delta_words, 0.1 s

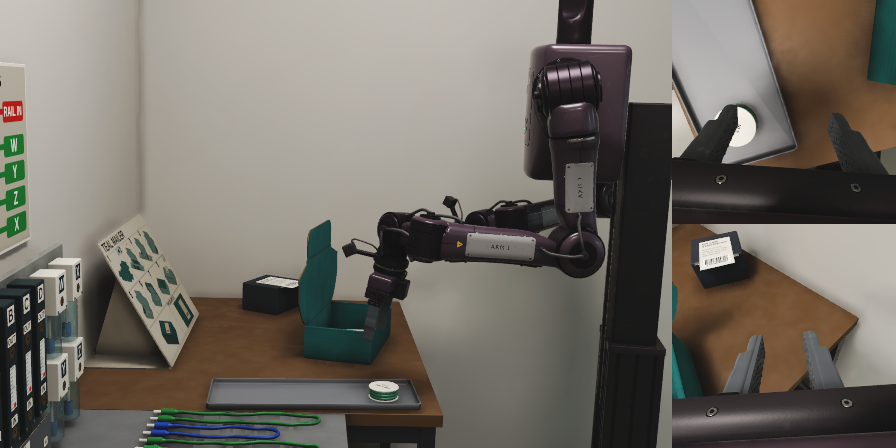R 221 410 2061, -65 50 57, 65 0 76, 34. L 90 470 1601, -19 98 6, 32 0 95, 80. Base. Camera 589, 0 16 99, 100 -3 0

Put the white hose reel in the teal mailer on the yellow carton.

R right 0 L right 13 down 19 near 44 cw 1 tipright 1
